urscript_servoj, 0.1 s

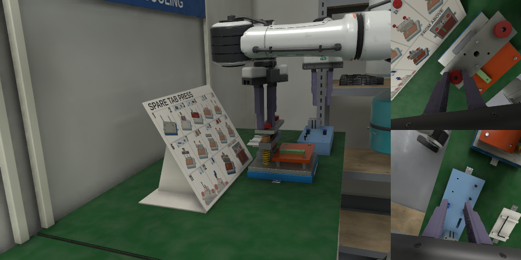R joints 100 71 -91 124 -82 96 -61, 359 -301 177, 0 0 -100, 91 42 0, 34. L joints 91 19 -84 99 92 -96 -126, 419 31 160, 0 0 -100, -44 -90 0, 27. Torso joints 337. Base. Camera -11 934 370, 59 -78 -22, -80 -60 -6
servoj([1.7519, 1.2441, -1.5808, 2.1710, -1.4305, 1.6721, -1.0659]) # right
rq_move(187) # right
servoj([1.5854, 0.3270, -1.4721, 1.7324, 1.5991, -1.6708, -2.1945]) # left
rq_move(202) # left
set_torso([0.337])
set_base([0.000, 0.000, 0.0000])

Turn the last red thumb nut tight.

servoj([1.5760, 0.3271, -1.4613, 1.7339, 1.5915, -1.6788, -2.6737]) # left
rq_move(254) # left
set_base([0.000, 0.000, -0.0002])
